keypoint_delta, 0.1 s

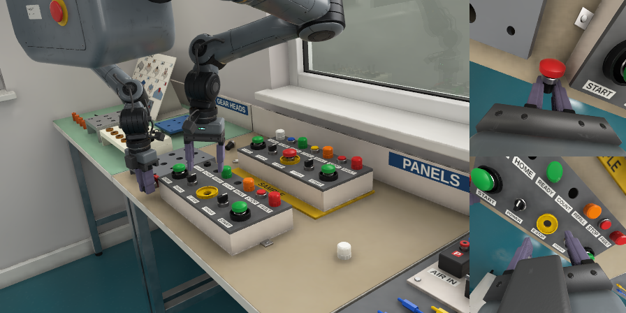R -120 454 1086, -9 100 1, 99 9 -15, 67. L -317 569 1231, 0 100 0, 72 0 -69, 20. Base. Camera 601, -4 37 93, 100 10 0

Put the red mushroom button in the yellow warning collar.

R536469496478484508448505508 L502466500484500514514500486 B500500500
